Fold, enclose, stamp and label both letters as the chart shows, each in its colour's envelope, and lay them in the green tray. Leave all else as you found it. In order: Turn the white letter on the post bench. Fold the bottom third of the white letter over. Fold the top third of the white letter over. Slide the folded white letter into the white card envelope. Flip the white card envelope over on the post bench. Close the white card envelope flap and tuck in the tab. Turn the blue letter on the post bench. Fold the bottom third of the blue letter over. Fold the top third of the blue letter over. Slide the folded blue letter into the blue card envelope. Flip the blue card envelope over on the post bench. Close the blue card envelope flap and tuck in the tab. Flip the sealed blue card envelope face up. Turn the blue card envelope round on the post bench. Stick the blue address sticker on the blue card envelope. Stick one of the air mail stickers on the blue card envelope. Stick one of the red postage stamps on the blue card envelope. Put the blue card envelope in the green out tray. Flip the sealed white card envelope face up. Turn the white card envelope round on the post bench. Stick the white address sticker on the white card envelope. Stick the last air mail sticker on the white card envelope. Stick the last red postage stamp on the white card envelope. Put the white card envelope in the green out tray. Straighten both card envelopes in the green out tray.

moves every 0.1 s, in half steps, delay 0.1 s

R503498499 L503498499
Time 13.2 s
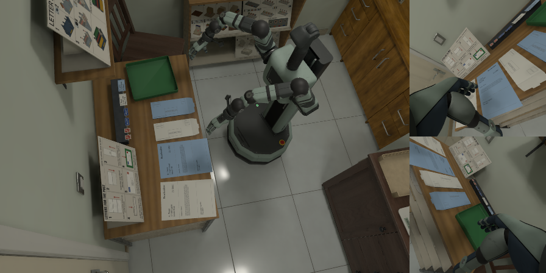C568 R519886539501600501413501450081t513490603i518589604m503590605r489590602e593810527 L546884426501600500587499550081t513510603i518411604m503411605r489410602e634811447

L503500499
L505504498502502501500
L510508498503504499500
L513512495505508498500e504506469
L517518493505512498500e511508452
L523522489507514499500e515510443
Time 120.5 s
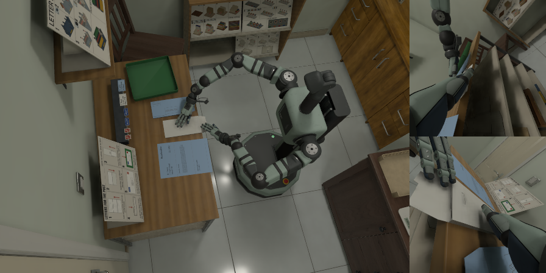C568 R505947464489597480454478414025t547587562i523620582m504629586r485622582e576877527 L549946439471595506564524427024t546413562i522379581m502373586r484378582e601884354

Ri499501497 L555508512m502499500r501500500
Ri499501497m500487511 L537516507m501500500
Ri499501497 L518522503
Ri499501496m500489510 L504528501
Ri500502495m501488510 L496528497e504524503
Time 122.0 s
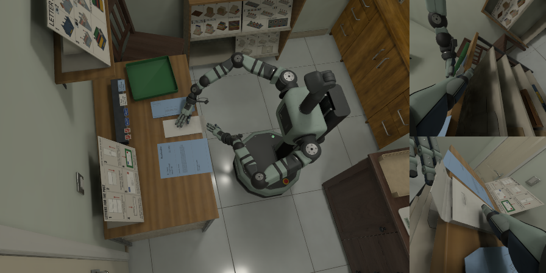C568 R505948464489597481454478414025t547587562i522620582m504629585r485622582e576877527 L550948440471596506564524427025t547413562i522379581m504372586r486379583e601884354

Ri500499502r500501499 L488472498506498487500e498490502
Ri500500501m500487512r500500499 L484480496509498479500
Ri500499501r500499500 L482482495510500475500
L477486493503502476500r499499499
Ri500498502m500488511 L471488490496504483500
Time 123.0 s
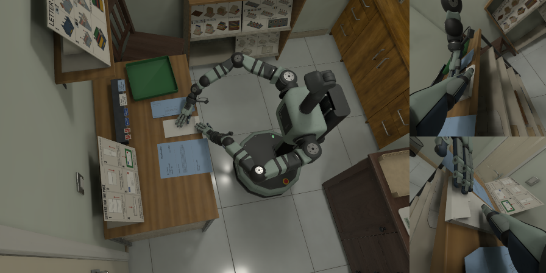C568 R505948464489597481454478414025t547587562i522621581m504629585r485622582e576877527 L538941437494600507566509426025t547413562i522379581m505371585r484377580e597876361

L486510496498498500500
L492514497m498501501r501501501
Ri500499500 L496518497m499501502r500500499
L498520498
L498524498i500501500r500499499
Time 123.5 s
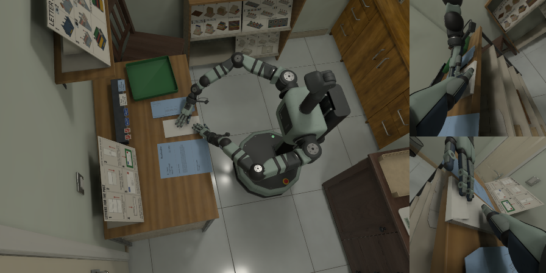C568 R505947464489597481454478414025t547587562i522621581m503629586r485622581e576877527 L535943436493599507566510426026t547413562i523379580m504369583r485379583e596878363

Rm501487511 L500522498m499504504
L502520498i499502503r500500499
Rm502488511 L504518499i499503504m498505506r499500499
Rm502487512 L508516499m498505506r499501501
L512516500i499503504
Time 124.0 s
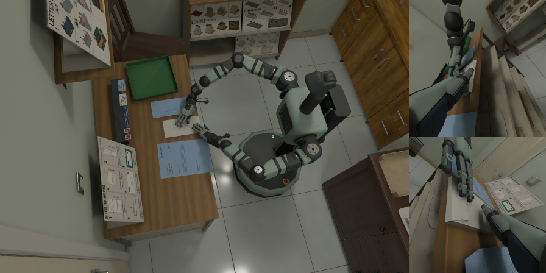C568 R505947463489598481454478414025t547587562i522620581m503629585r485622581e576877527 L535944436491599509566513426028t547413562i523377578m503368581r485377580e597879362

Rm502487512 L514516500i499504505m499506507
L518516501m500506508r501501501
L520514501i501506507m501507508r502502501e499506504
L522516501m503507509r502502501
L522516501i503506507m503508509r503502500
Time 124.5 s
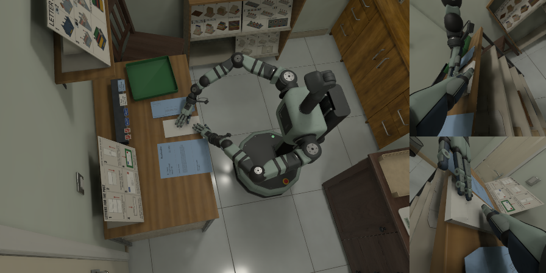C568 R505948464489597481454478414025t547587562i523620581m504629585r485622581e576877527 L536944437491599509567513427028t547413562i520377579m500368581r483377580e597880360

Rm500486513 L522516501m504508509r503501499
L518516501i503506507m504509510r503501499
L516516500i504506507m505510511r502502500
Rm500487513 Li504507507m505511511
Li504508508m506511512r500499499
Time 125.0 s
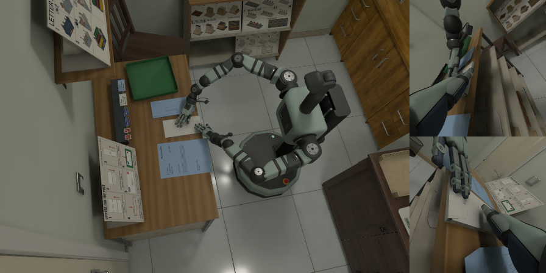C568 R505948464489597481454478414025t547587562i523620581m504629585r485622581e576877527 L538944437491599509568513428027t547413562i521378579m501368582r486378579e598880360

Li504508508m506511512r499501502
Rm500488512 Lm507511511r499501503
L512510498i504508508m507512512r499502504
Rm500487512 L512496498i504508508m507513513r499500502
L515478494m508512512r500501502
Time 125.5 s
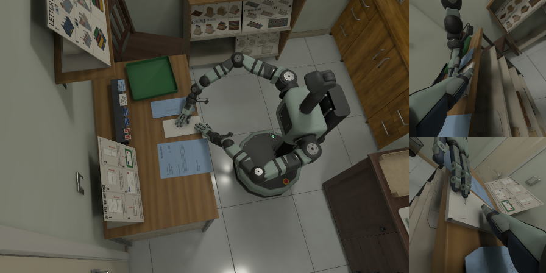C568 R505948464489597481454478414025t547587562i523620581m504629585r485622581e576877527 L539943437492599509568512427024t547413562i524381583m503371585r485379582e598879360

L520458485i502506506m506512511r500500501
R502512498m500488511 L527444470i499499499r501500500
R500512486m500487511 L535438453500500500500i497495495m498497498r500500499
R501506478m500487512 L540442435502496502500i497494494m496493494e544474434
R501496478m500487511 L538452423504492503500m495492493e553488429
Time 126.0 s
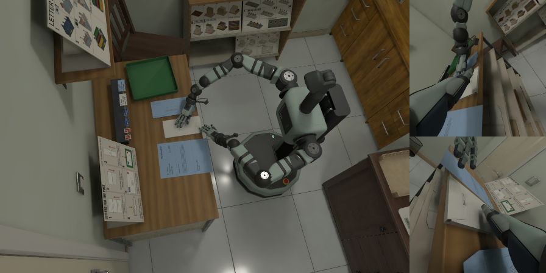C568 R505947462489597480454477414024t547587562i523620581m503628587r485622581e576877527 L546930429493599507567510427019t546413562i524383585m508380594r486379582e602871353

R504482486m501488510 L535460416505488505500i499498498m497493493r500499500
R507466495 L533462412507484507500i500499499r500500501
R519452505502500498500m502492506 L535464412507484509500r500500501
R538440516500504502500m501502499e524476546 L535462412507484509500
R555436526495508503500m500508493e539478566 L535464414505484509500
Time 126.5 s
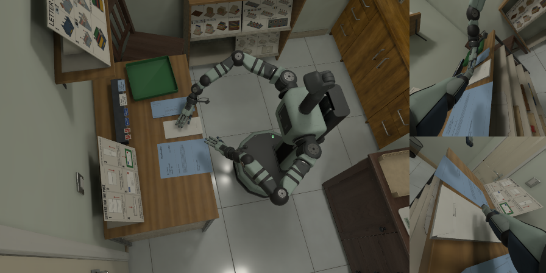C568 R509937461489598482452479415018t547587562i523620581m504615597r485622581e578871531 L555919403484598512576520438025t546413562i523380582m504371586r485378582e625868329

R568438532493510503500m500510492e551478576 L533464414505484509500
R572440533493510503500m500508492e556486573 L533466414507484509500
R572440531493510503500e561486568 L533464412507484509500
R572440531493510503500m500504496e564490562 L533466416507486507500
R574442531493510503500m500502498e566500558 L530470420505486507500
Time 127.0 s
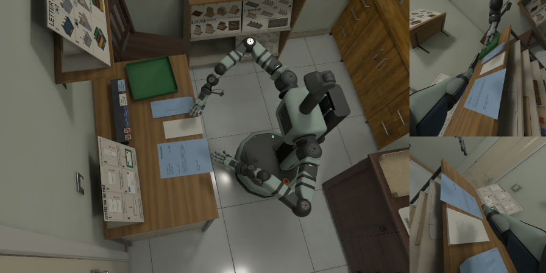C568 R527920470483596478445472421024t547587562i523620581m504627587r485622581e595867551 L563909380474595515582530452025t546413562i523380582m504371586r485378582e651870319

R572444531493510503500 L526472433505488507500
R568448530493510503500m500501500 L519480452503492505500
R557454525495508503500 L512488471502494502500
R540468518496504501500
R523480511498502502500 L500500498
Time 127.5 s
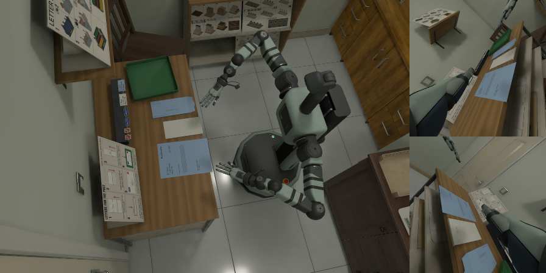C568 R542908476478594475440466427025t547587562i523620581m504630585r485622581e609868561 L567905369469594515584534459025t546413562i523380582m504371586r485378582e662871317

R511492506m500501498
hold
R502498500
Rm500501498
Rm500501498
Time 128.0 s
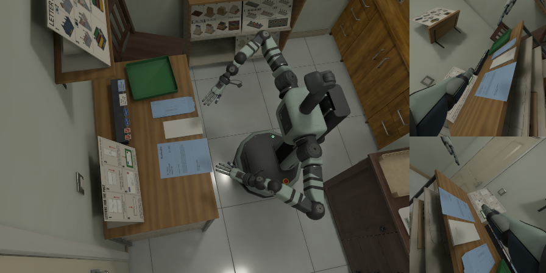C568 R544906477478594474440466428024t547587562i523620581m504628588r485622581e612869563 L567905369469594515584534459025t546413562i523380582m504371586r485378582e662871317

hold
L502498500
hold
L504498501
hold
L502498500
L500500500
L489508506500502500500
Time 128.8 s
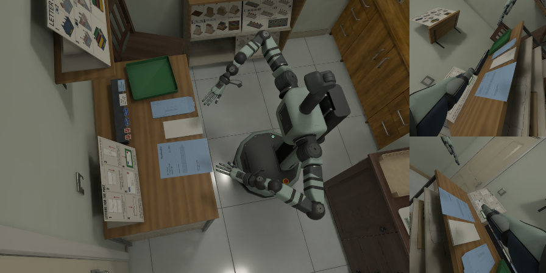C568 R544906477478594474440466428024t547587562i523620581m504627588r485622581e612869562 L567905369469594515584534459025t546413562i523380582m504371586r485378582e663871317

L472520514498502498500
L452532523497504495500
L435542531497506493500
L426548536497506493500
L424550537497506495500
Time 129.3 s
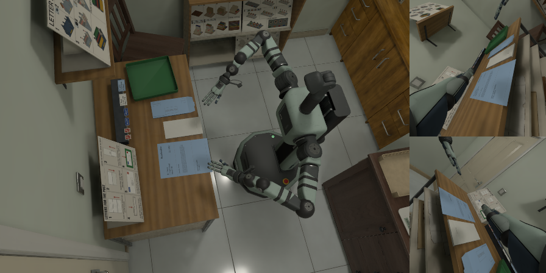C568 R544906477478594474440466428024t547587562i523620581m504627588r485622581e612869562 L552914375474596514584529454025t546413562i523380582m504371586r485378582e644870320

L426550538495506495500e408512533
L426552536495506495500e409520539
L426554536497506493500
L430558534497506495500
L443566528496504497500
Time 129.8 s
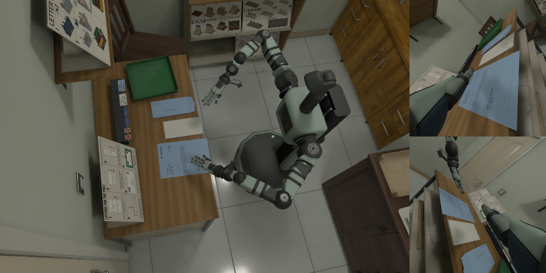C568 R544906477478594474440466428024t547587562i523620581m504627588r485622581e612869563 L532929385481597512582523448025t546413562i523380582m504371586r485378582e621874332

L456566522498502498500
L471554516
L482536510
L492518503500500502500
L500506500
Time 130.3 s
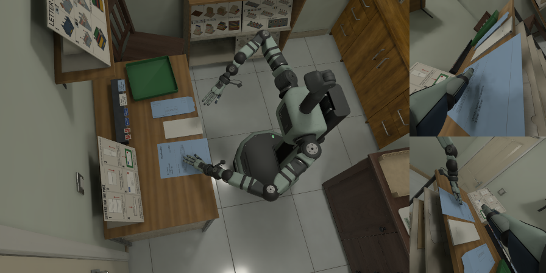C568 R544906477478594474440466428024t547587562i523620581m504627588r485622581e612869563 L524941389483598512582521447025t546413562i523380582m504371586r485378582e613880339

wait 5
L502498498
hold
hold
L502510498
L502524498
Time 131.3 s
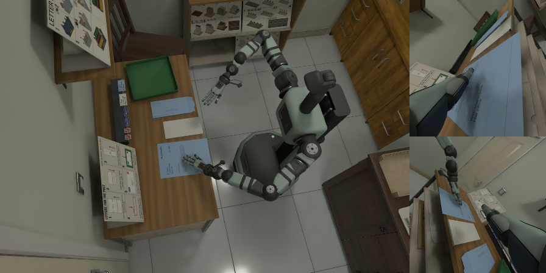C568 R544906477478594474440466428024t547587562i523620581m504627588r485622581e612869563 L524942389482598512582521447025t546413562i523380582m504371586r485378582e612880339

L502534498
L502532498e497524506
L512524490498502500500r500502502e502520498
L522522475m499501502
L532520462r500503502
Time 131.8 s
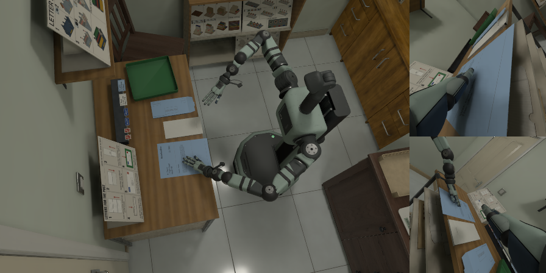C568 R544906477477594474440466428024t547587562i523620581m504627588r485622581e612869563 L524948388480597512581523446028t546413562i523378579m504368581r485376580e614884338

L540518451r499502502
L544516448m499504505r499503503
L542514448m499505506r499502502
L542514448r499503503
L542514450i499504505m499506506
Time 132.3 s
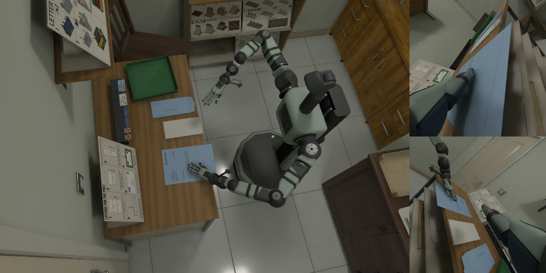C568 R544906477478594474440466428024t547587562i523620581m504628588r485622581e612869563 L532948378479597512581524446028t546413562i523377578m504367581r485376578e622883331

L539508453i499504505m499506507r500502503
L532500462i499505506m499507507r500503504
Rm500501498 L520486477i499505506m499507507
L509472491499498494500m499507506r500503504
Rm500502497 L504466499i500501502r500500501e502488498
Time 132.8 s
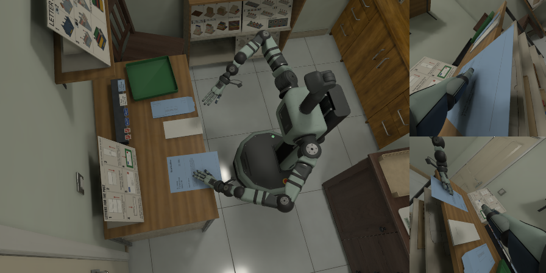C568 R544906477478594474440466428024t547587562i523620581m504627588r485622581e612869562 L539945368481597512581523446023t546413562i522381584m503373588r485379582e630880326

Rm500502497 L502466500i500498498m500501499r500499499e498490500
L504480501i501498497m501496495e500496500
Li501498497m501497497r500498498e496496501
L502498500r500498497
Li500498497m500499500r500498497
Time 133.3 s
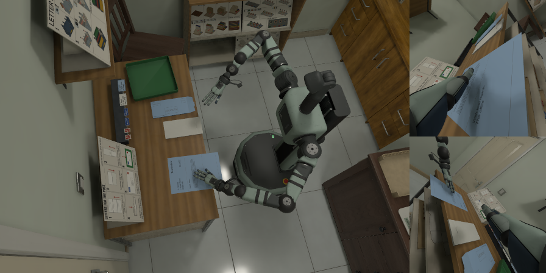C568 R544906477478594474440466428024t547587562i523620581m504626589r485622581e612868563 L539940368482598511582521447023t546413562i522382584m504374587r485379584e631878326

hold
Lm500499499
Lm500499499
hold
Lm500499499r500498497
L502500500
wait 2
B501504500
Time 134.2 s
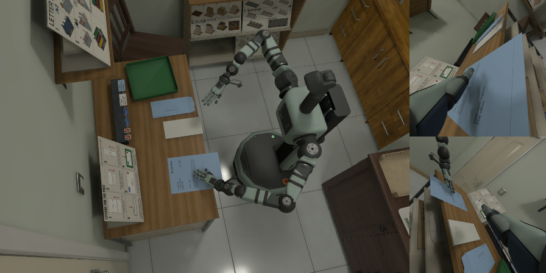C568 R544906477478594474440466428024t547587562i523620581m504626589r485622581e612869563 L539940368482598511582521447024t546413562i522382584m504371586r485380585e631878326

B504514500
B509529500
L501502492 B513542500
B516550501
B516553501
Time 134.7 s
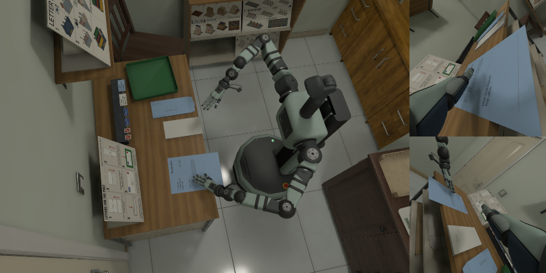C568 R543906467478594474440465428024t547587562i523620581m504627589r485622581e611868551 L538940357482598511582521447024t546413562i522382584m504371586r485380585e629878314

B515550500
B513541500
B509528500
B504513500
hold
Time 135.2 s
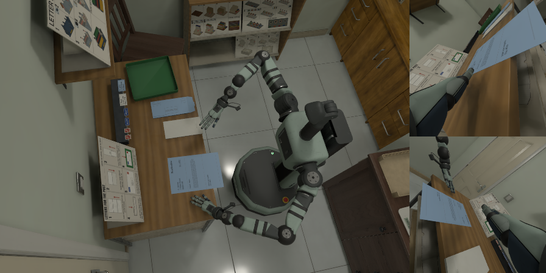C568 R541906439478594474440466428024t547587562i523620581m504627589r485622581e609869525 L536941330482598512582521447024t546413562i522382584m504371586r485380585e627878288

R503500509
hold
hold
hold
hold
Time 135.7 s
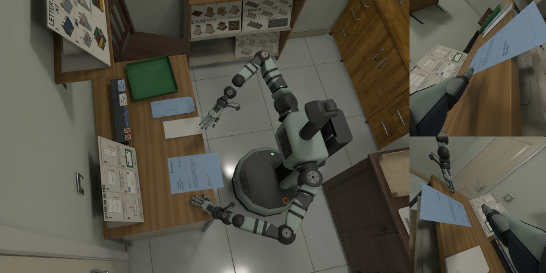C568 R541906440478594474440466428024t547587562i523620581m504627589r485622581e609869526 L536940331482598511582521447024t546413562i522381584m504371586r485380585e627878289

hold
hold
hold
Ri500500501m500501499
Rt501498502i498496505m500497503r500499501 Li500498497
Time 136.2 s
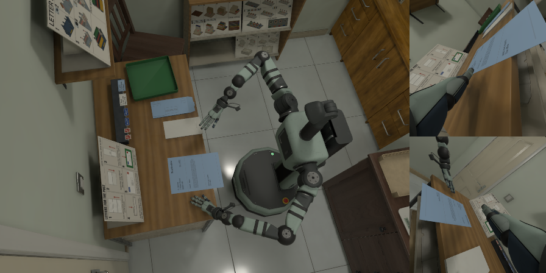C568 R541906440478594474440466428024t547587562i523620581m504627588r485622581e609869526 L536940331482598511582521447024t546413562i522381584m504371586r485380584e627878289

Rt501490508i493472522m499469517r501486511
Rt496478511i492445526m499431511r503449519
Rt486467509i494429518m501417478r506419496
Rt475461500i498444505m502440460r506428464
Rt478470495i500468497r507459459
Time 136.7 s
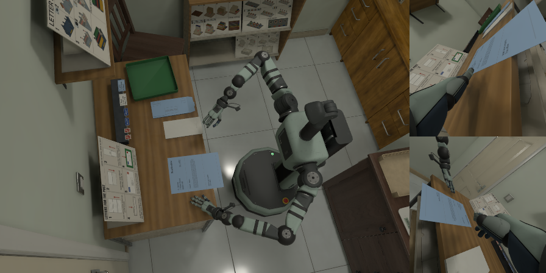C568 R541906440478594474440466428000t534558573i514553608m504541580r489543585e609869526 L536940331482598511582521447024t546413562i522381584m504371586r485380584e627878289

Rt485482495i501488497r503490472
Ri500496499m500499494r499498494
Rt498497498i500498499r500500496 L502498500
R506502487t498497499 L497486506500502500500
R509504469m500500499r500501497 L490470513500504500500
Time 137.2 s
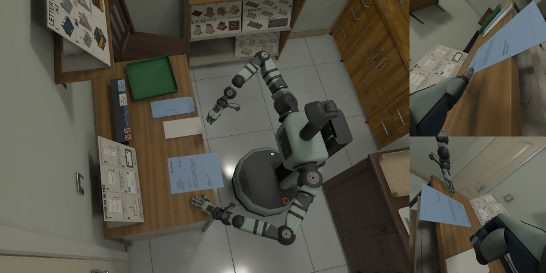C568 R541906440478594474440466428000t520539568i514541605m505537563r492533558e609869526 L536940331482598511582521447024t546413562i522381584m504371586r485380584e627878289

R512508447 L474460526500506500500
R515512429 L457460542500510500500
R518514418500498500500 L443472556500514500500r500498497
R519514412 L438488564500516500500
R519516410 L435498567500516500500
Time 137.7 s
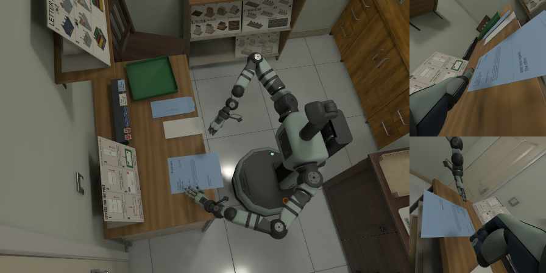C568 R544910422478594474440466427000t518537567i514540604m505537563r492534555e598864519 L525932342484598513577521439024t546413562i522381584m504371586r485380584e617874295

R521516410 L436506565500516500500
R521514412500498500500e434486424 L445520559500514502500r500498497
R521514410e438492416 L458538548500510502500
R521514410 L473542532500506500500
R519514410 L485534520
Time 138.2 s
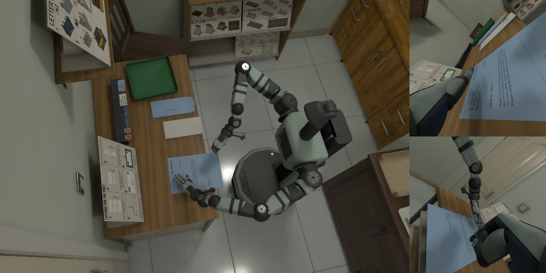C568 R549914398478594474441466427000t518537567i514540604m505537563r492534555e580858499 L510938358486598515569520430024t546413562i522381584m504371586r486380585e599876314

R521514410 L495518507
R521514410500498500500 L502506502500500502500
R519514410e472506401
R519516412e478514402
R519524416
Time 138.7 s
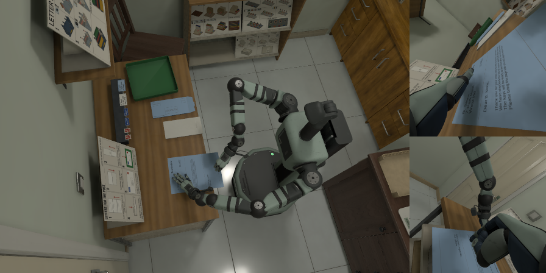C568 R554919370479594474442466426000t518537567i514540604m505537563r492534555e568857467 L509942359486598515568521430024t546413562i522381583m504371586r486380585e597879319

R518532418
R517540426
R515544438
R511538455
R506526471e502528472
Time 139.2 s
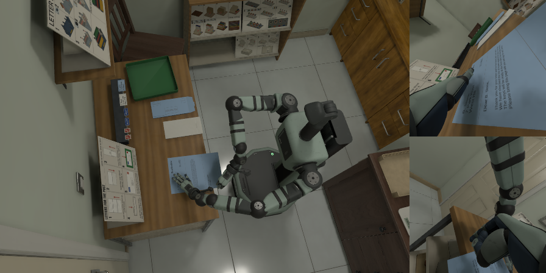C568 R557929352479594474442466426000t518537567i514540604m505537563r492534555e567862448 L509942359486598515568521430024t546413562i522381583m504371586r486380585e597879319

R506512487
R505502497
hold
R502498502
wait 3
R501498504
hold
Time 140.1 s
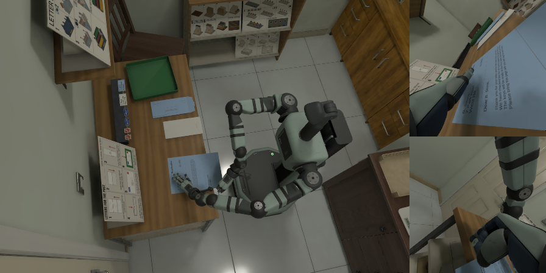C568 R558932349479594474442466426000t518537567i514540604m505537563r492534555e567865444 L509942359486598515568521430024t546413562i522380583m504371586r486380584e597879319

hold
hold
R501514506 L504508503
R499532510 L504520501
R498542512 L502528500
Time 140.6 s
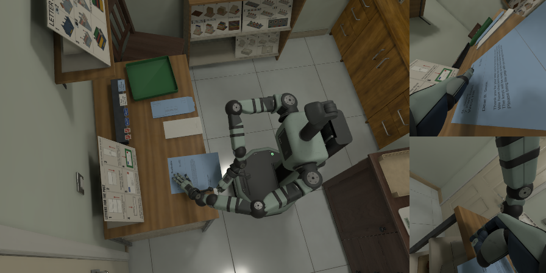C568 R558935350479594474442466426000t518537567i514540604m505537563r492534555e567867444 L509944359486598515568521430024t546413562i522380582m504371586r486380584e597881319

R498544516 L502526502
R499530522 L504524503
R498512526 L506524499i501500500
R502504527e494506523 L507522495i500500499m500501502r500503503
R504502525 L508518489m500502502r499501500
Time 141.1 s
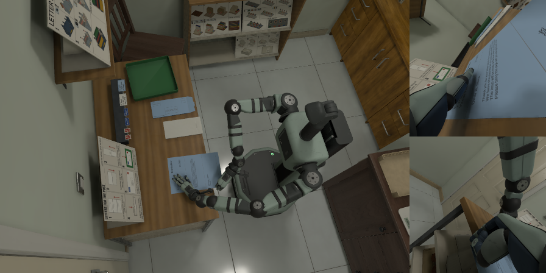C568 R558942356478594474442466426000t518537567i514540604m505537563r492534555e566870449 L508948359483597517567524430027t546413562i522378580m504368582r486377581e597884319

R512500530 L511516481i500501501m500503504r499504503
R515500539i500499500 L514514472i500502502m499504505r499502501
R518498545i499503501 L517514464i500502502m499504505r499504503e505508493
R515498547i500498500 L520514462m499505506r498502501
R511498546i500501500 L521514465i500502501m499505507r498505503
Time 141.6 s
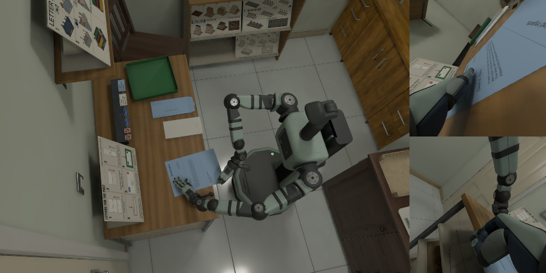C568 R561942366478594473442466426000t518537567i514543605m505537563r492534555e566869457 L510948353483597517567524429027t546413562i523378580m503368582r486377581e599885315

R509500550 L521516465i500502501m500506507r497502500
R507500552i500499500 L525514467r497504502
R502500553i500499500e507502562 L529514466i500503502m501508509r497502500
R498500554i501495499 L531514466i500503502m501509510r498503501
R495500558i501496499 L535512469i500504503m501508510r498503502
